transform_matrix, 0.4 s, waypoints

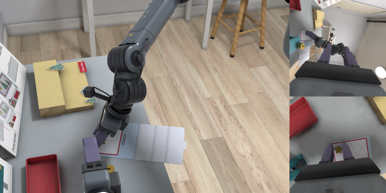R 474 -307 43, 42 -15 -90, -33 -94 0, 29. L 512 -80 241, -1 -100 0, 0 0 100, 41. Camera 550 529 911, -19 -74 -65, -97 23 2
right matrix: 0.844 -0.333 0.420 0.474 -0.298 -0.943 -0.149 -0.307 0.446 0.001 -0.895 0.043; gripper: 0.029
left matrix: 1.000 -0.002 -0.010 0.512 -0.010 -0.002 -1.000 -0.080 0.002 1.000 -0.002 0.241; gripper: 0.041

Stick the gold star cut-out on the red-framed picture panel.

right matrix: 0.849 -0.316 0.423 0.474 -0.283 -0.949 -0.142 -0.307 0.446 0.001 -0.895 0.025; gripper: 0.026
left matrix: 1.000 -0.003 -0.010 0.512 -0.010 -0.002 -1.000 -0.080 0.003 1.000 -0.002 0.241
